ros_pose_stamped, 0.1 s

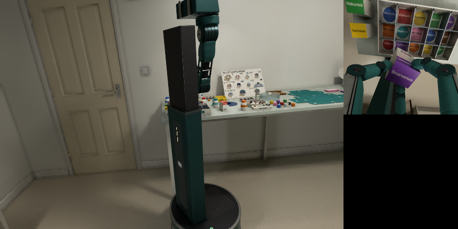R 96 360 1060, 0 0 -100, 66 -75 0, 44, tips 0 -28 152, 28 16 151, -27 16 152. Base. Camera -687 -1013 1396, 41 86 -31, 89 -46 -9
pose: {position: {x: 0.0960, y: 0.3599, z: 1.0599}, orientation: {x: 0.936, y: 0.352, z: 0.001, w: 0.001}}
gripper: {position: 0.0445}
thumb: {thumb_x: 0.0000, thumb_y: -0.0282, thumb_z: 0.1516}
index: {index_x: 0.0281, index_y: 0.0162, index_z: 0.1514}
middle: {middle_x: -0.0269, middle_y: 0.0155, middle_z: 0.1516}
base: {forward: 0.0000, left: 0.0000, turn_left: 0.000}

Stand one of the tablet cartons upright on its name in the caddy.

pose: {position: {x: 0.0973, y: 0.3593, z: 1.0348}, orientation: {x: 0.909, y: 0.416, z: 0.001, w: 0.001}}
gripper: {position: 0.0296}
thumb: {thumb_x: 0.0000, thumb_y: -0.0251, thumb_z: 0.1505}
index: {index_x: 0.0131, index_y: 0.0132, index_z: 0.1474}
middle: {middle_x: -0.0119, middle_y: 0.0135, middle_z: 0.1476}
